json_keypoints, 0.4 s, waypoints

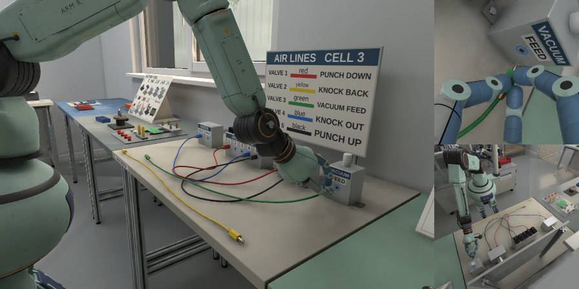R 585 -316 53, 72 -20 -66, 12 -90 41, 8, tips 0 -3 144, 14 8 146, -7 15 148. Base. Camera -2 -705 349, 55 79 -28, 82 -57 0
{"arm": {"points": [497.6, -292.1, 131.9, 582.8, -304.0, 47.2, 586.2, -328.8, 58.5], "thumb": [0.0, -3.3, 143.8], "index": [13.8, 7.7, 146.3], "middle": [-7.1, 14.7, 148.2]}, "base": [0.0, 0.0, 0.000]}

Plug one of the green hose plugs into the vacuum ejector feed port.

{"arm": {"points": [510.3, -292.8, 132.1, 595.4, -305.7, 47.8, 598.5, -323.7, 56.1], "thumb": [0.0, 10.8, 133.9], "index": [13.7, 7.6, 146.3], "middle": [1.3, -2.0, 141.7]}, "base": [-0.1, -0.1, 0.000]}
